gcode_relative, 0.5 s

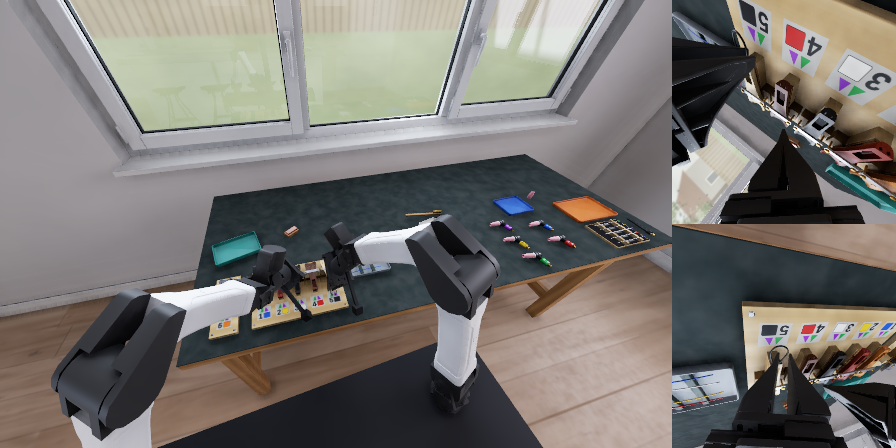R 409 -128 45, 36 29 -89, -2 95 30, 12. L 466 -52 73, 67 -43 -61, -9 77 -64, 0. Camera 32 -25 710, 69 -22 -69, -30 -95 0

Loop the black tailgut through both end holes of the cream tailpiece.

T1 G91 G1 X-4.7 Y-0.8 Z0.5 A-0.8 B-0.3 C-0.2 S12.3
